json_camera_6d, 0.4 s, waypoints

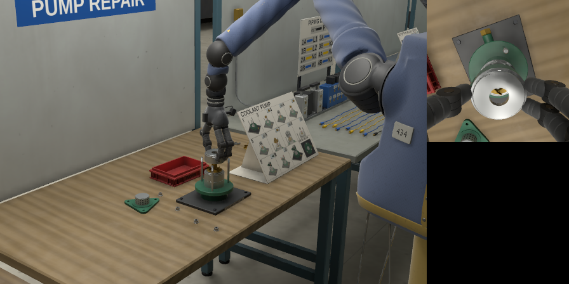R 5 39 2081, -2 95 33, 52 29 -81, 64, tips 0 -44 172, 15 43 174, -15 43 174. Base. Camera 883, 1 -95 -32
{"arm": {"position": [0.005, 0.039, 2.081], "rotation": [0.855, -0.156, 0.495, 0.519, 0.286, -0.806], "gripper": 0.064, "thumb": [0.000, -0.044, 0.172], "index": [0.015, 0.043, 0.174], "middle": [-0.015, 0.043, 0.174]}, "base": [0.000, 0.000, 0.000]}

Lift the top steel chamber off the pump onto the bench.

{"arm": {"position": [0.004, 0.032, 2.079], "rotation": [0.855, -0.152, 0.496, 0.519, 0.278, -0.809], "gripper": 0.049, "thumb": [0.000, -0.025, 0.167], "index": [0.015, 0.028, 0.171], "middle": [-0.015, 0.028, 0.171]}, "base": [0.000, 0.000, 0.000]}
